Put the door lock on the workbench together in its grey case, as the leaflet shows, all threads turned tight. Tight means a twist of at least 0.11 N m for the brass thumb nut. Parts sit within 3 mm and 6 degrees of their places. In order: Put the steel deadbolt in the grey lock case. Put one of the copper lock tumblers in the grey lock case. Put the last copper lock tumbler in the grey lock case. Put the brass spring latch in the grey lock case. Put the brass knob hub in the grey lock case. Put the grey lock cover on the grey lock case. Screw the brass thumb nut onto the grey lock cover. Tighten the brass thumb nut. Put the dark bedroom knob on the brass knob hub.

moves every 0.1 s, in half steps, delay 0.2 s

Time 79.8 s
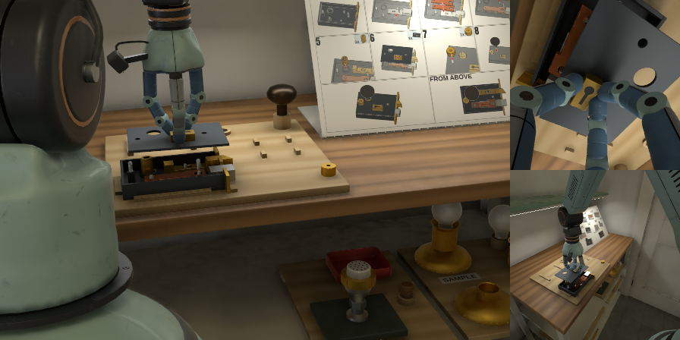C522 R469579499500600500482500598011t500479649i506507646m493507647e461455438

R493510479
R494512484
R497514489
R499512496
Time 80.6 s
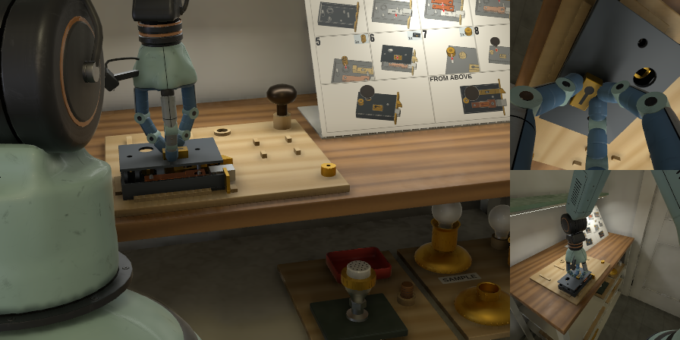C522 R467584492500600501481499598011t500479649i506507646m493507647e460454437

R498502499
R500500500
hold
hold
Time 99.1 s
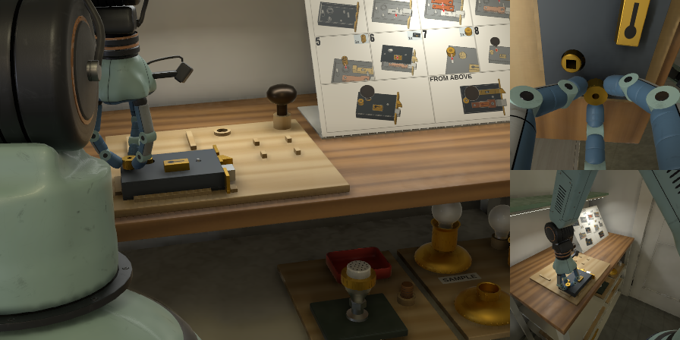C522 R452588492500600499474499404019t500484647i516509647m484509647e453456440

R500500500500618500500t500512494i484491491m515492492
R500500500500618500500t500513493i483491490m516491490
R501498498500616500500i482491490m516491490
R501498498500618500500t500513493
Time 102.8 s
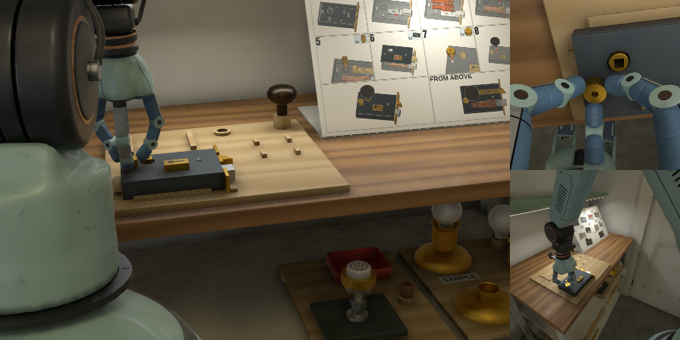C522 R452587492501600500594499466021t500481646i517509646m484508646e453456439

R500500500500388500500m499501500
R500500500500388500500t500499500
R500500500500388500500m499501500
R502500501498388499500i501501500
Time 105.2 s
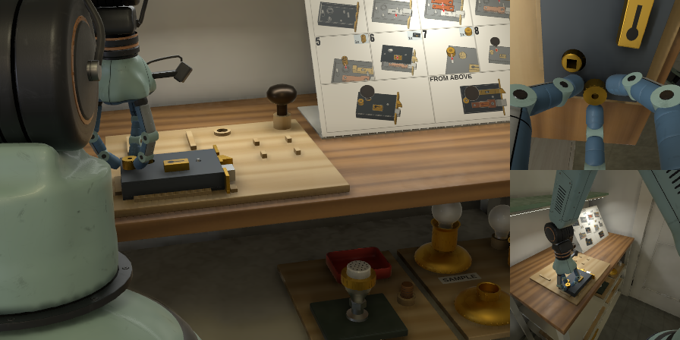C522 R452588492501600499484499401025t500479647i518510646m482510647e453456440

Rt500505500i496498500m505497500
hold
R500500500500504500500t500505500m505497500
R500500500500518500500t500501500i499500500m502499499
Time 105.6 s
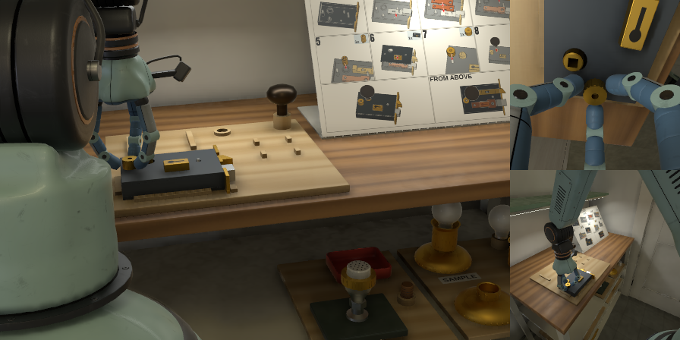C522 R452588492501600499485499401024t500480647i517510646m482510647e453457440

R500500500500536500500t500506497i493496496m508495495
R500500500500570500500t500512494i486492492m515491491
R500500500500600500500m514491492
R502500501500614500500
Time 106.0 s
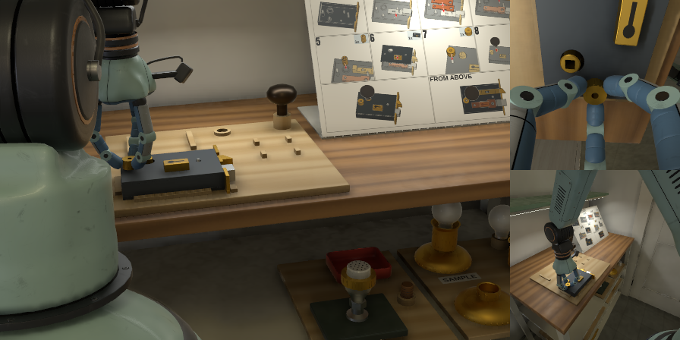C522 R452588492501600498466499406017t500484647i515508646m486509647e453457440

R500500500500616500500t500513494i485491492m515490491
R500500500500620500500t500514493i484490491m516488490
R500500500500620500500t500515492i483490490m517488489
R500498500501616498500
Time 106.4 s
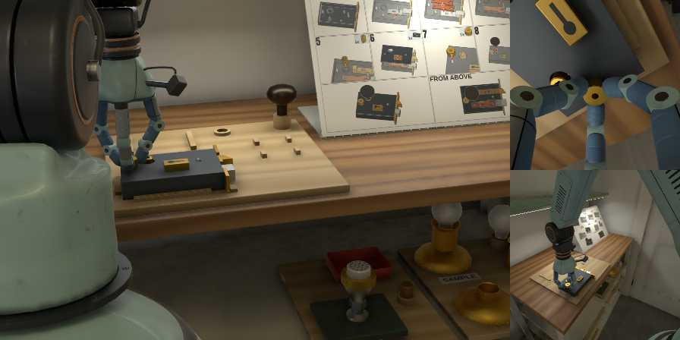C522 R452588492499600498412499453016t500484646i514508646m487509646e454457440

R500498500501618498500
R500500500500618500500
R501500498502618501500
R501498498502618501500
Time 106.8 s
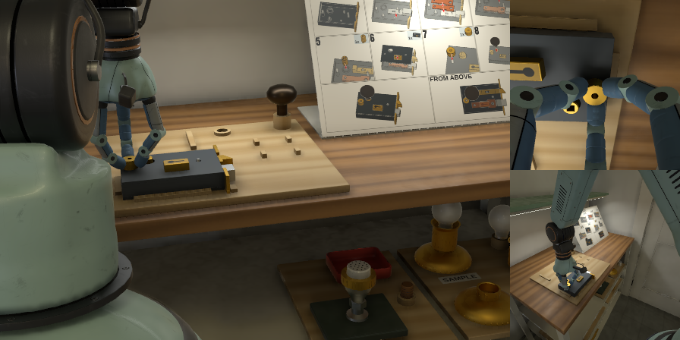C522 R452588492499600500412499548015t500484646i513508646m487508646e454456440

R500498500500618500500i484489490m516487489
R500500500500618500500
R500500500500620500500
R498498499500618500500
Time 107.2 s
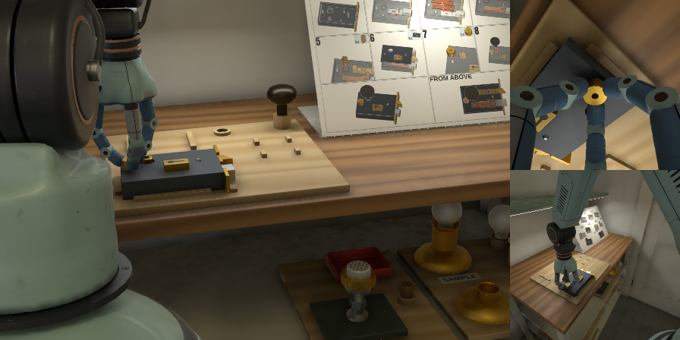C522 R452588492499600501471499596015t500484646i513508646m487509646e454456439

R498498499502616501500
R500500500502618501500
R500500500500618500500
R500498500500618500500
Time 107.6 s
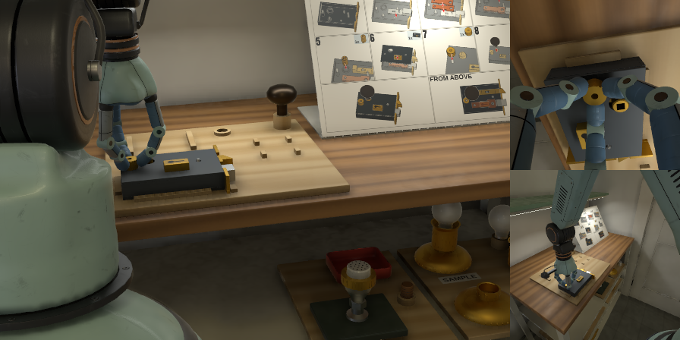C522 R452588492500600501556499583015t500484646i513508646m487508646e454456439

R498498499500616500500
R498500499502620501500
R500500500502620501500
R499498502500618500500m516486489
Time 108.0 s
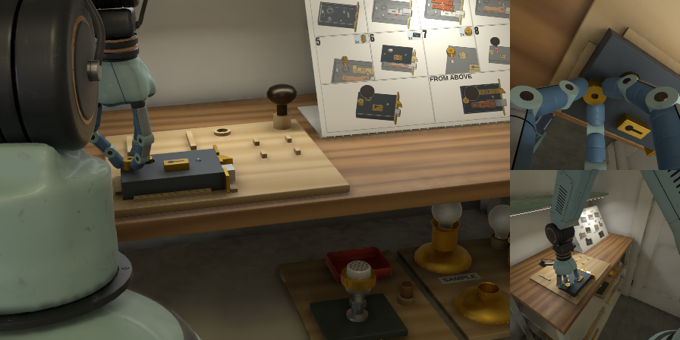C522 R452588492501600501599499511015t500484646i513508646m487508646e453456439

R499500502500618500500
R500500500500618500500
R500498500500610500500
R499498502500570500500
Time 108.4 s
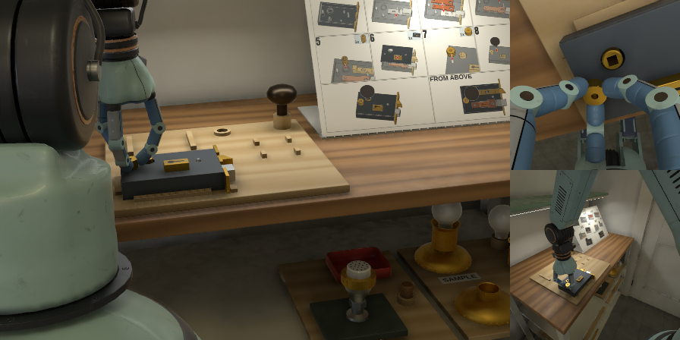C522 R452588492501600500571499430015t500484646i513508646m487508646e453456440

hold
hold
hold
Rt500508496i492494495m508493495
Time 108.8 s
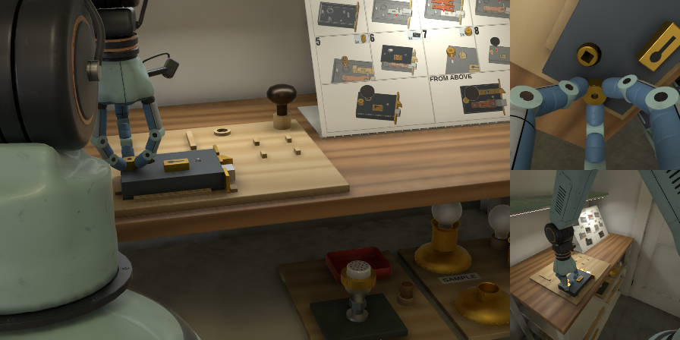C522 R452588492501600499526499403015t500484646i513508646m487508646e453457440

R500498500500490500500t500499500i499500500m501500500
R500496500500452500500t500498500i502501500m498501500
R500494500500410500500t500497500i503501500m497502500
R500496500500390500500
R500498500500388500500t500498500
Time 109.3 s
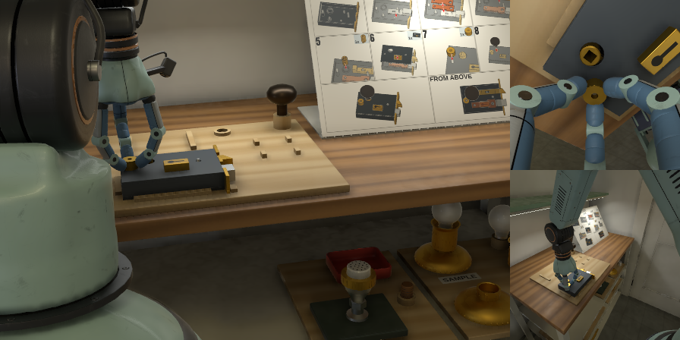C522 R452588492501600500548499413019t500482647i515510646m485509647e453456439

R500500500500388500500m499501500
R500500500500388500500t500499500i501501500
R500500500500388500500t500499500m499500500
R500500500500388500500i501501501m499500500
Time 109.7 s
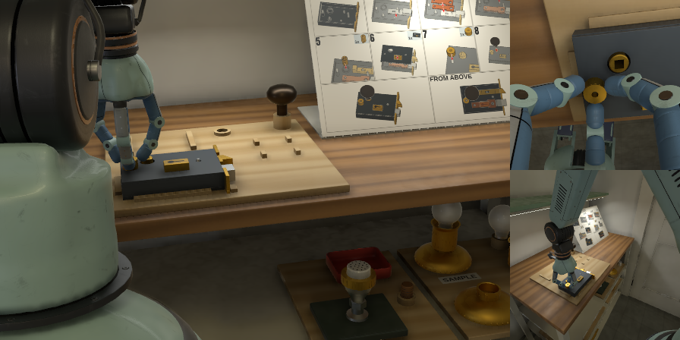C522 R452587492501600501597499478023t500480646i516510646m483510646e453456439

R500500500500388500500i501500501
R500500500500388500500
R500500500500388500500
R500500500498388499500
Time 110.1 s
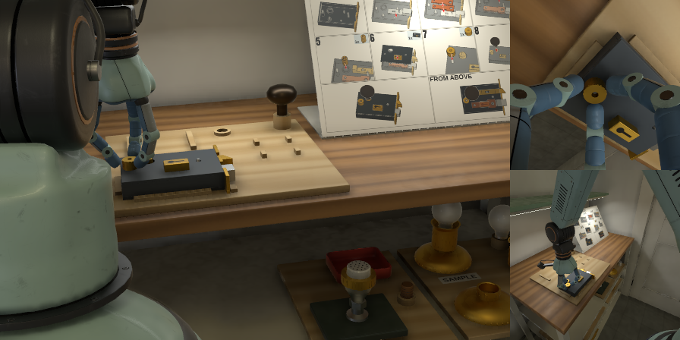C522 R452587492501600502588499548025t500479646i518511647m482510647e453456439

R500500500498386499500
R500500500500386500500
R502500501500390500500
R500500500500388500500
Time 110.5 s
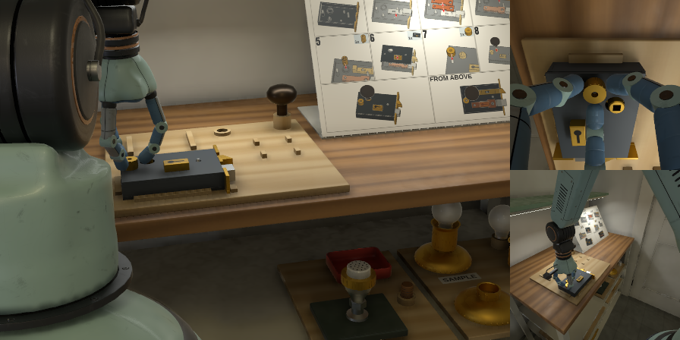C522 R452587492500600501522499598025t500479646i518510647m482510647e454456439

R500500500500388500500
R500500500500388500500
R500500500500386500500
R500500500498388499500
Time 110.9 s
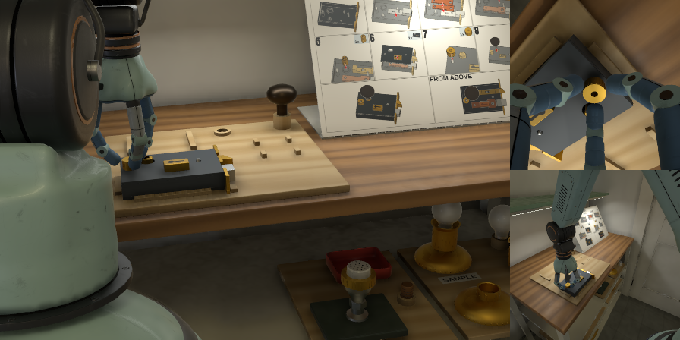C522 R452587492499600501443499582025t500479646i518510647m482510647e454456439

R500500500498390499500
R500500500500388500500
R500500500500388500500
R500500500500388500500
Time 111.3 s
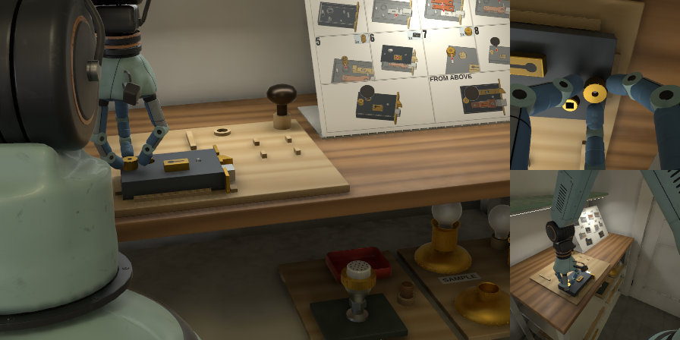C522 R452587492499600499401499512025t500479646i518510647m482510647e454456440

R500500500500388500500
R500502500500390500500
R500504500500390500500
R500504500500394500500
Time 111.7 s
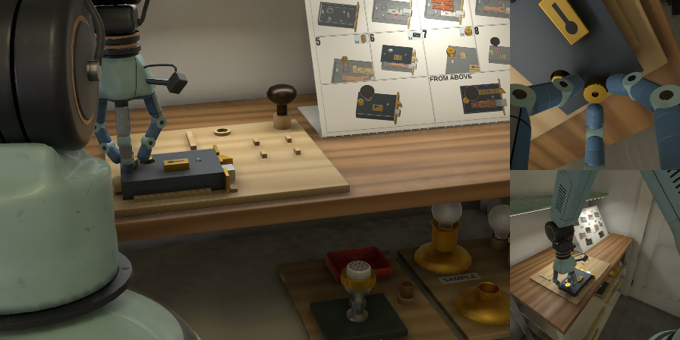C522 R452587492500600499425499434025t500479646i518510647m482510647e454456440

R500502500500432500500
hold
hold
hold
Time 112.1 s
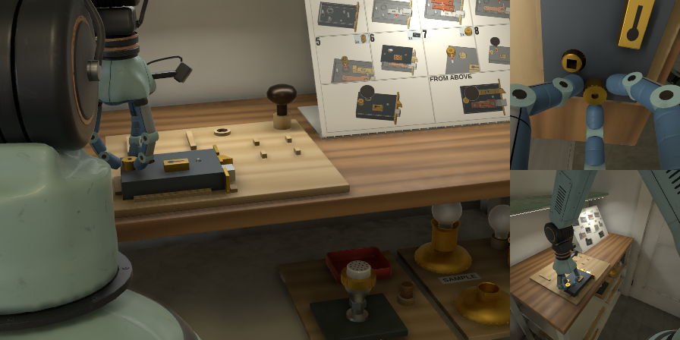C522 R452588492501600499486499401025t500479646i518510647m482510647e453457440

Rt500505500i495497500m504498500
R500500500500504500500
R500500500500518500500t500505500i495497500m504498500
R500500500500536500500t500499500i499499499m504497500
R500500500500570500500t500503498i494497497m504497498
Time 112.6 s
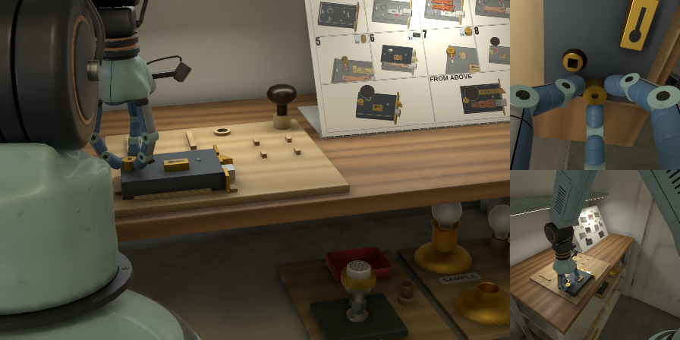C522 R452588492501600499483499402019t500483647i515509647m485509647e453457440

R500502500500600500500t500509496i487494493m511493494
R500502500500614500500t500514493i481491489m516490489
R500500500500616500500t500515493i480490488m518489488
R500500500500618500500
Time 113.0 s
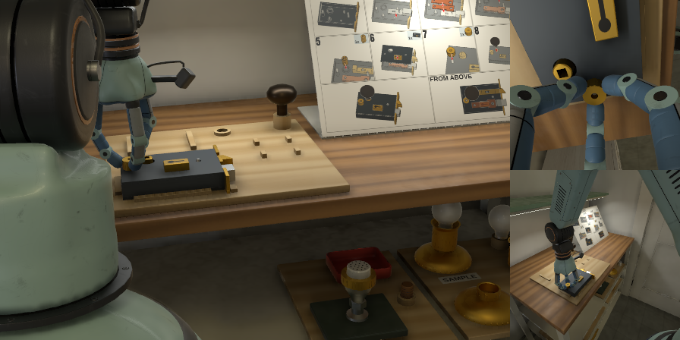C522 R452588492500600499439499420017t500483646i515507647m486509647e454457440

R499498502500620500500
R499498502500618500500
R500500500500618500500
R500498500500618500500
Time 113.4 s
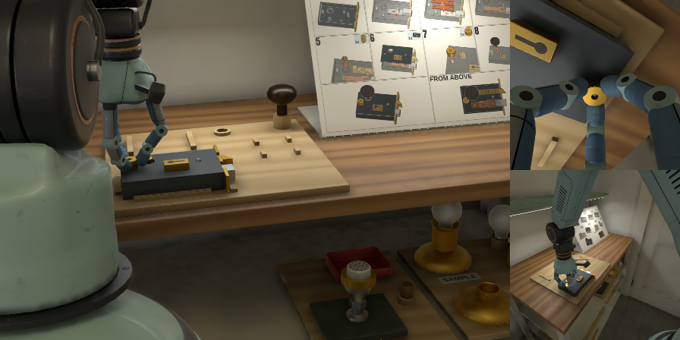C522 R452588492499600499400499495015t500485646i514506646m487509646e454457440

R500498500500618500500
R500500500500618500500
R500498500500616500500i479492488m517488489
R500498500500616500500
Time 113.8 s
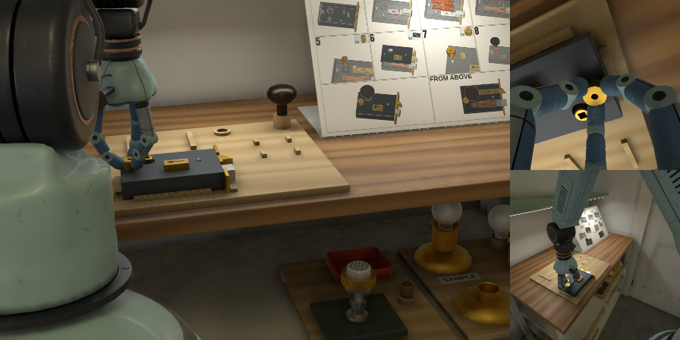C522 R452588492498600500433499575015t500485646i514506646m487509646e454456440

R500500500500616500500
R500498500500618500500
R500498500500618500500
R500498500500618500500
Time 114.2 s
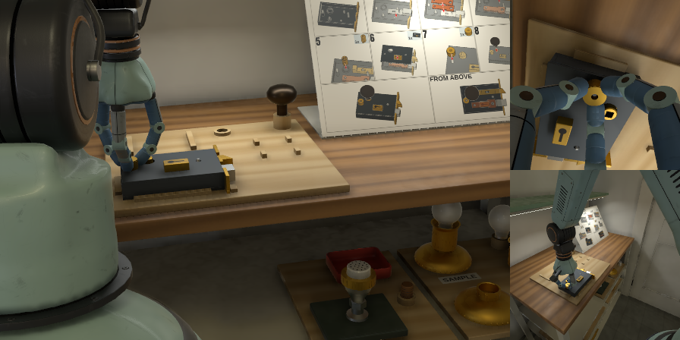C522 R452588492499600501515499599015t500485646i514507646m487508646e454456439

R500498500500618500500
R501498498500616500500
R501498498501618498500
R501498498501618498500
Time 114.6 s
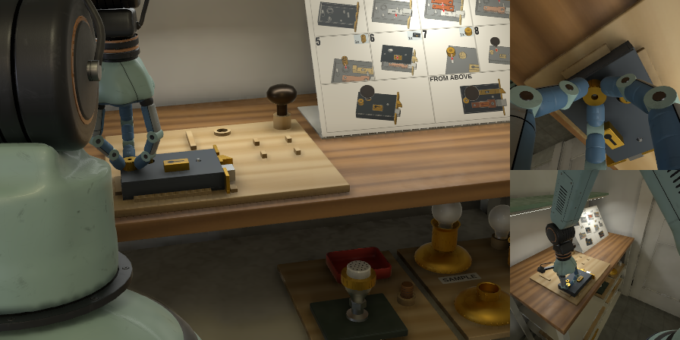C522 R452588492500600501591499542015t500485646i514507646m486508646e453456440

R501498498500618500500
R501498498500618500500
R500498500500618500500
R498498499500616500500
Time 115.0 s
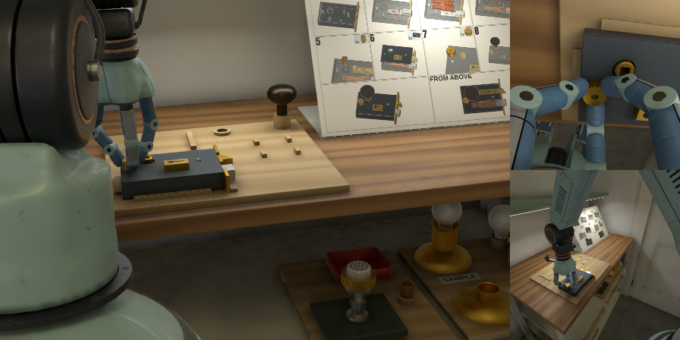C522 R452588492501600500590499457015t500485646i514507646m486508646e453456440

R498498499500608500500
R498498499500570500500i479493489
R498498499500526500500
hold
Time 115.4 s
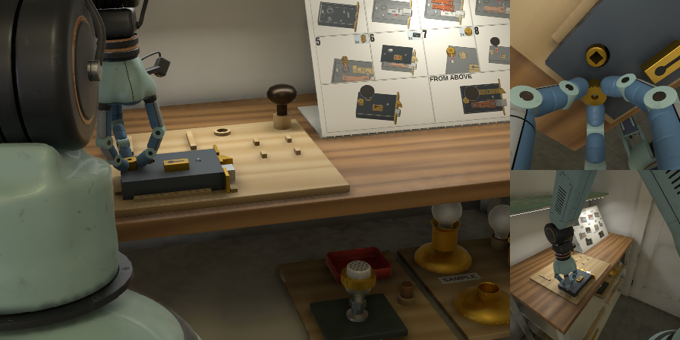C522 R452589492501600499538499407015t500485646i514507646m487508646e453457440

hold
Rt500510495i484494492m514491492
R498498499500490500500t500504499i494498498m505497498
R498496499500452500500t500499500i501500500m499500500
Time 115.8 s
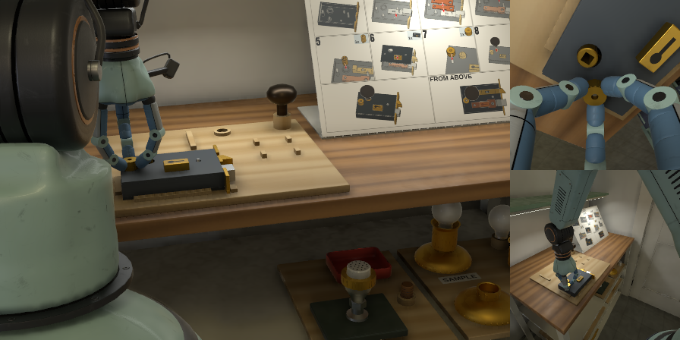C522 R452588492501600499526499404015t500485646i514507646m487508646e453457440

R498494499500410500500t500497500i503502500m497502500
R498496499500390500500t500497499
R500498500500386500500
R500498500500388500500
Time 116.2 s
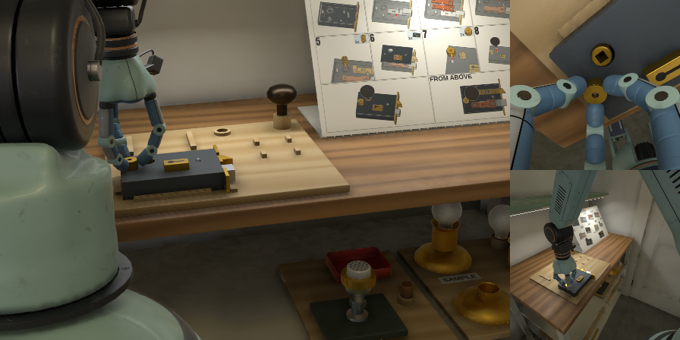C522 R452588492502600499566499425020t500482646i516509647m484509647e453456440

R501500498500390500500
R501500498500388500500t500499501i501501500m499500500
R502500501499388502500
R501500502499390502500t500499501i501501500m499500500
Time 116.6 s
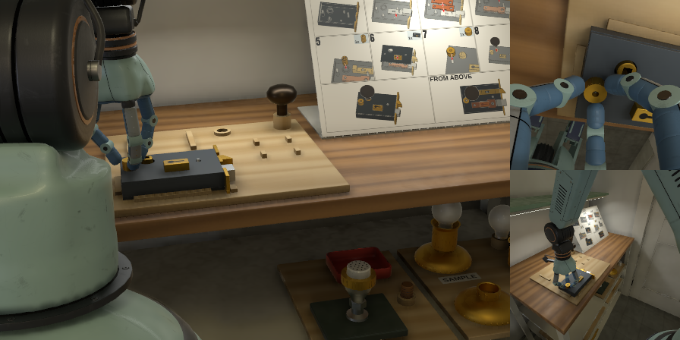C522 R452588492502600501600498499023t500481646i517509647m483510646e453456439

R500500500500390500500
R500500500500386500500
R500500500500388500500
R500500500500388500500
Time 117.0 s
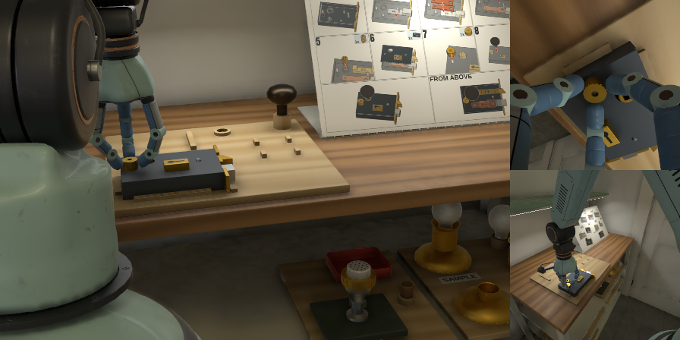C522 R452588492500600502568499573025t500479647i518510647m482510647e454456439

R500500500500388500500
R500500500500388500500
R500500500500390500500
R499500502500388500500
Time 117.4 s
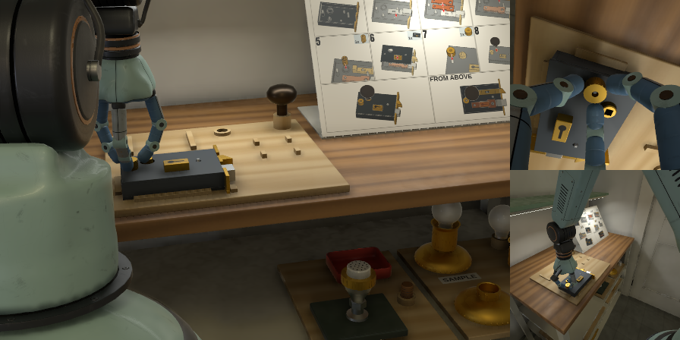C522 R452588492499600501481499598025t500479647i518510647m482510647e454456439

R499500502500386500500
R500500500498388499500
R501500498498388499500
R500500500500388500500
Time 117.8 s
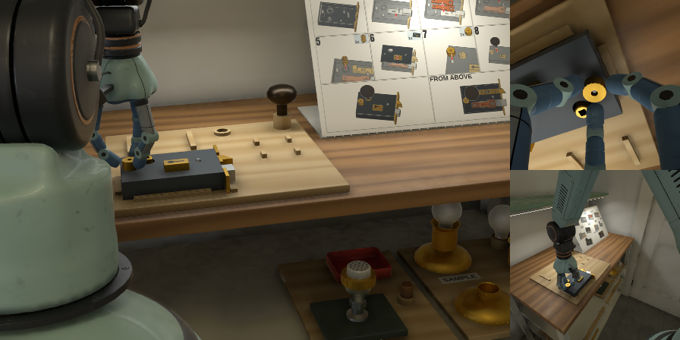C522 R452588492498600500420499560025t500479647i518510647m482510647e454456439

R500500500500388500500
R500500500500388500500
R500500500500388500500
R500500500500390500500
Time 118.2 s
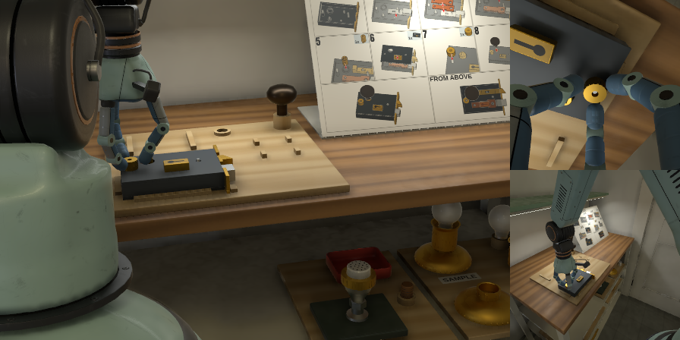C522 R452588492499600499402499481025t500479647i518510647m482510647e454456440

R500500500500388500500
R500502500500388500500
R500504500500396500500
R500504500500434500500
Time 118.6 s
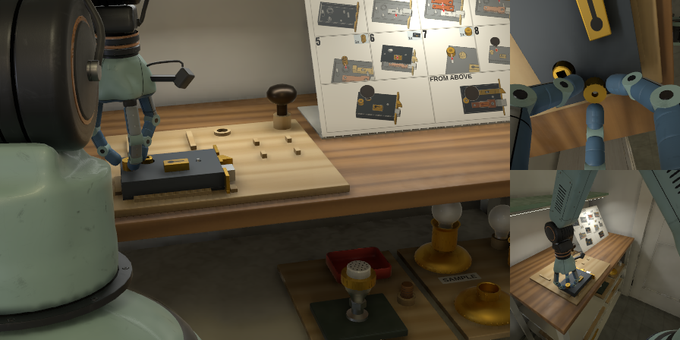C522 R452588492500600498448499414025t500479647i518510647m482510647e454456440

hold
hold
hold
Rt500505500i495497500m504497500
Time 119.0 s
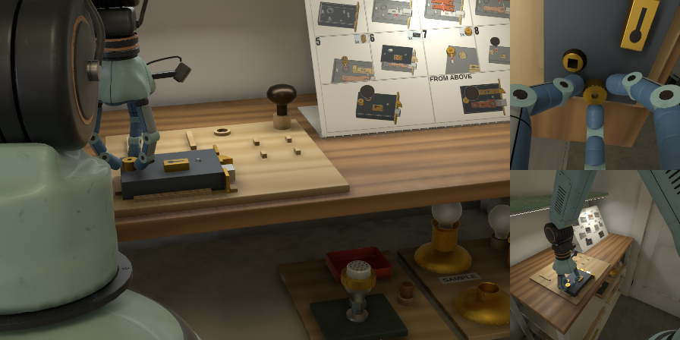C522 R452588492501600499485499401025t500479647i518510647m482510647e453457440

R500500500500504500500
R500500500500518500500t500505500m504497500
R500500500500536500500t500500499m502499500
R500500500500568500500t500506497i492496496m507496496
R500500500500600500500t500512494i485493491m514492492
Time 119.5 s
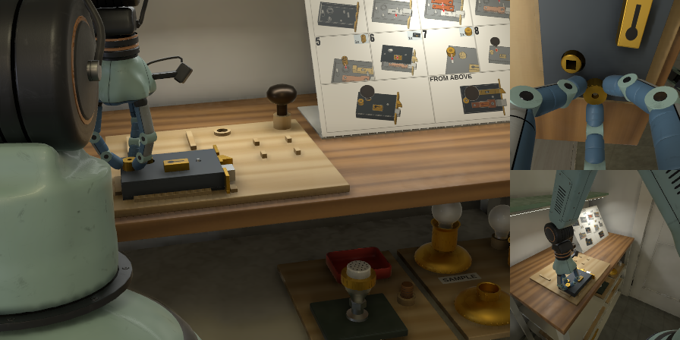C522 R452588492501600499476499403018t500483647i515508647m485509647e453457440

R500500500500614500500t500515493i481491489m517489489
R500500500500618500500t500515493i480491488m518489489
R500500500500618500500m518488489
R498498499500618500500i480492489
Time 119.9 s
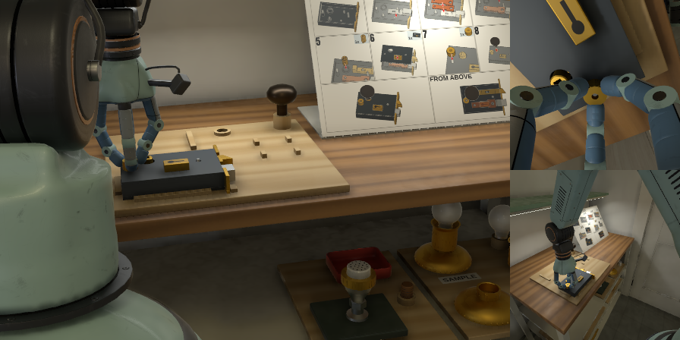C522 R452588492500600498417499444015t500485646i514506646m486509646e454457440

R498498499500618500500
R499500502500616500500
R499498502500616500500
R499498502500618500500
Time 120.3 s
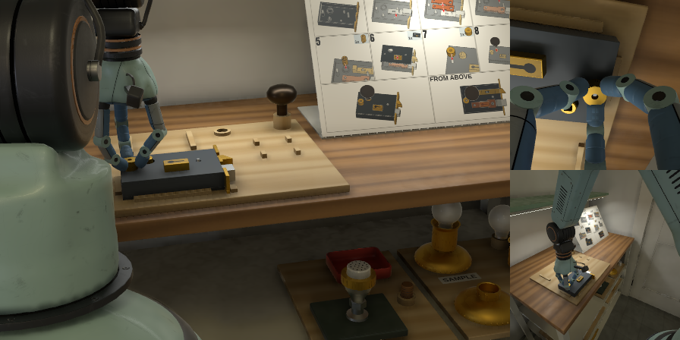C522 R452588492499600499404499528015t500485646i514506646m486508646e454457440

R499500502500616500500
R500498500500616500500
R500498500500620500500i480493489
R500500500500618500500
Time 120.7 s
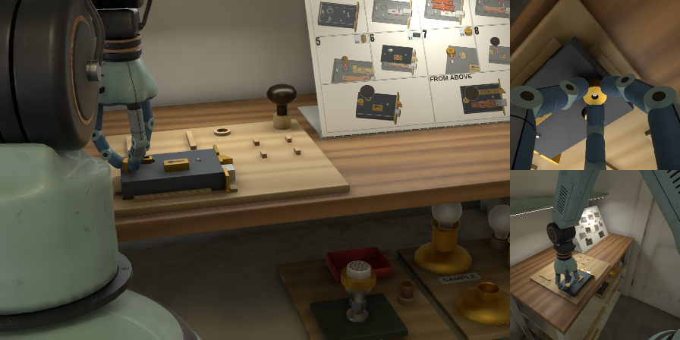C522 R452588492499600501471499596015t500485646i514506646m486508646e454456440

R502498501500616500500
R502498501500618500500t500513493i479495488m517486488
R500498500500620500500
R500498500501618498500i477498488m514484489
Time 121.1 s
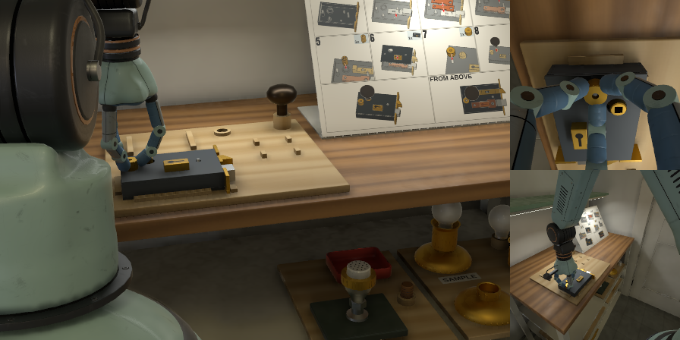C522 R452588492499600501545499589015t500485646i515505646m488510646e454456439

R500498500501618498500
R500498500500620500500
R500498500502620501500
R500500500500490500500i476499488m512480488
